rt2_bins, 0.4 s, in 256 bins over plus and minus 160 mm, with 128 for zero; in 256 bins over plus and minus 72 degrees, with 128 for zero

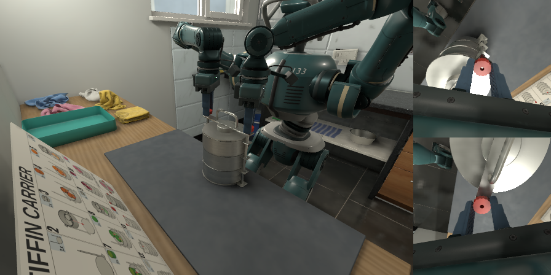R 407 -82 214, 0 0 -100, 86 51 0, 27. L 406 84 213, -1 0 -100, 89 46 -1, 27. Base. Camera 815 368 433, -59 -66 -47, -75 66 1

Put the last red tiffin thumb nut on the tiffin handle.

0 128 128 126 128 128 107 215 128 128 129 128 128 107 216 128 128 128
